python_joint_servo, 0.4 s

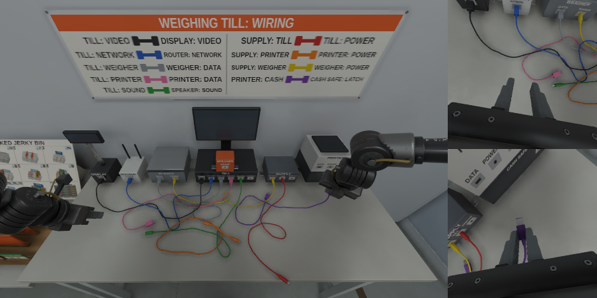R joints 101 50 -124 115 -66 -28 7, 512 -407 127, 33 -22 -92, -56 -83 0, 14. L joints 107 81 -125 134 -54 -26 -56, 408 424 150, 41 -7 -91, -17 -99 0, 30. Torso joints 784. Base. Head 0 42. Camera 134 0 687, 74 0 -67, 0 -100 0
right.servo_j([1.757, 0.872, -2.169, 2.009, -1.152, -0.486, 0.114])
right.gripper.move(0.014)
left.servo_j([1.867, 1.406, -2.188, 2.330, -0.939, -0.454, -0.974])
left.gripper.move(0.030)
torso.move(0.784)
base.move(0.000, 0.000, 0.000)
head.move(0.000, 0.737)

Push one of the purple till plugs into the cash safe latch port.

right.servo_j([1.711, 1.174, -2.148, 1.845, -0.888, -0.410, -0.614])
right.gripper.move(0.000)
left.servo_j([1.866, 1.403, -2.189, 2.330, -0.939, -0.455, -0.972])
